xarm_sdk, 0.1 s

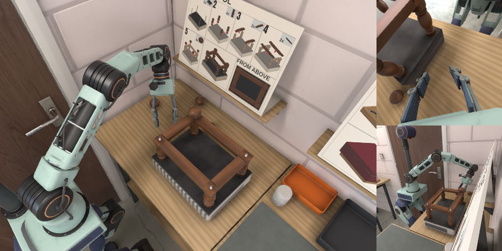R 518 82 84, -34 -45 -83, -72 69 -8, 63. Base. Camera 130 -486 924, 42 46 -79, 73 -68 -1
arm.set_servo_cartesian([518.1, 81.8, 84.0, -174.7, -33.7, -136.4])
arm.set_gripper_position(386)
base.move(0.0, 0.0, 0.0)

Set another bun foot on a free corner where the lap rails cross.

arm.set_servo_cartesian([539.3, 75.0, 70.3, -174.2, -40.1, -122.7])
base.move(-0.1, -0.1, 0.0)
